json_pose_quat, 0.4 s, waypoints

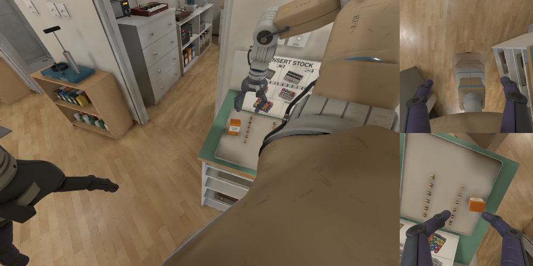R 250 -595 178, -2 1 -100, 81 59 -1, 60, tips 0 -39 146, 0 38 146. L 283 24 310, 0 0 -100, 0 -100 0, 126, tips 0 75 146, 0 -74 147. Base. Head -50 48. Camera 71 -64 609, 43 -51 -75, -77 -64 0
{"right": {"position": [0.250, -0.595, 0.178], "rotation": [0.012, -0.455, -0.890, 0.000], "gripper": 0.060, "thumb": [0.000, -0.039, 0.146], "index": [0.000, 0.038, 0.146]}, "left": {"position": [0.283, 0.024, 0.310], "rotation": [0.001, -1.000, 0.000, 0.000], "gripper": 0.126, "thumb": [0.000, 0.075, 0.146], "index": [0.000, -0.074, 0.147]}, "base": [0.000, 0.000, 0.000], "head": [-0.872, 0.838]}

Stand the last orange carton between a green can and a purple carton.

{"right": {"position": [0.290, -0.588, 0.131], "rotation": [-0.001, -0.475, -0.880, 0.002], "gripper": 0.061, "thumb": [0.000, -0.038, 0.146], "index": [0.000, 0.037, 0.146]}, "left": {"rotation": [0.000, -1.000, 0.000, 0.001]}}
